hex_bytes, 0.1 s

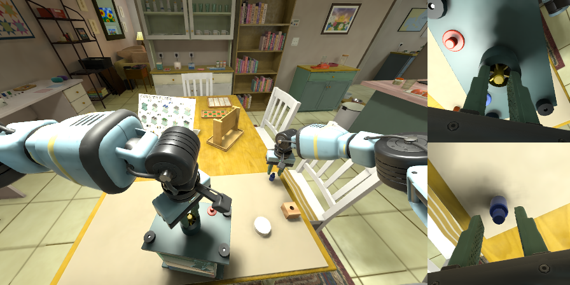R 298 553 458, 0 100 0, -99 0 17, 38. L -60 363 162, 0 100 0, -65 0 -76, 22. Base. Camera 618, 0 62 78, 100 0 0

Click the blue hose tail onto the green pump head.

803803860800800800A7D800800800800800800CC8800800800
